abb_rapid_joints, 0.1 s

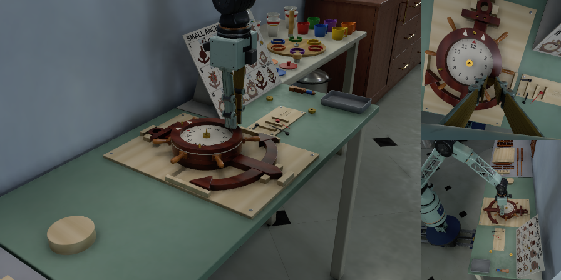R joints 8 42 93 0 46 166, 856 -113 91, 0 0 -100, 10 -99 0, 22. Torso joints 38. Base. Camera 175 898 657, 53 -71 -46, -80 -60 -1
MoveAbsJ [7.8,42.1,92.6,-0.2,45.5,166.4], vmax, fine, tool0;
g_MoveTo 22.0;
Set_torso [38.4];
Set_base [0.0,0.0,0.0];

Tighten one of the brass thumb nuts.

MoveAbsJ [7.8,42.1,92.6,-0.1,45.5,166.8], vmax, fine, tool0;
g_MoveTo 12.5;
